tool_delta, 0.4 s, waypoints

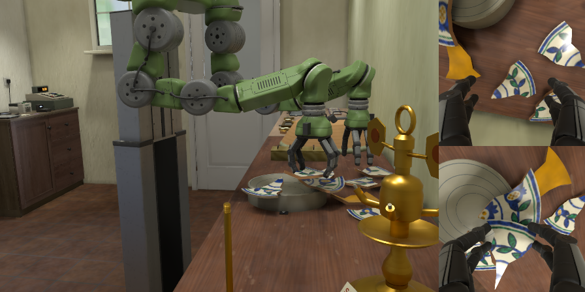R 248 284 1082, 1 100 0, 79 -1 -61, 61, tips 18 -42 147, 18 35 146, -18 43 147, -18 -45 146. L 421 292 1257, -1 100 -1, 1 1 100, 123, tips 18 69 147, 18 -70 147, -18 -69 147, -18 69 147. Base. Camera 392, -1 19 98, 100 3 0

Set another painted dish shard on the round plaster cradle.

R594480503500501510485t500510499i499488499m499482498r499519498 L435574522499499520499t500500500i500500500m500501500r500499500 B500500500
